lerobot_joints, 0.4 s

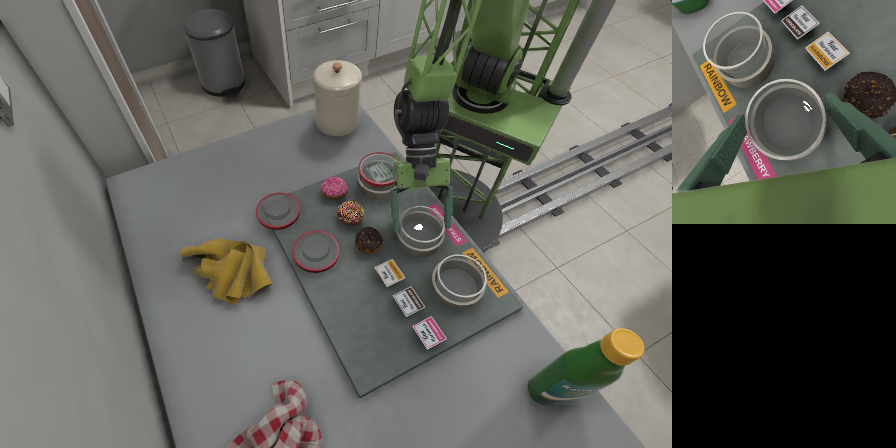R joints 2 26 144 -51 -32 -167, 652 81 65, 50 40 -77, 62 -78 0, 104. Torso joints 632. Camera 1205 221 834, -48 -32 -82, -55 84 0
{"j1.pos": 1.9, "j2.pos": 25.8, "j3.pos": 143.8, "j4.pos": -50.7, "j5.pos": -32.4, "j6.pos": -166.9, "grip.pos": 100, "t1.pos": 631.8}

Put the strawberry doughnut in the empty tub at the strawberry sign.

{"j1.pos": -1.5, "j2.pos": 20.6, "j3.pos": 144.1, "j4.pos": -33.6, "j5.pos": -25.8, "j6.pos": -167.0, "grip.pos": 100, "t1.pos": 631.8}
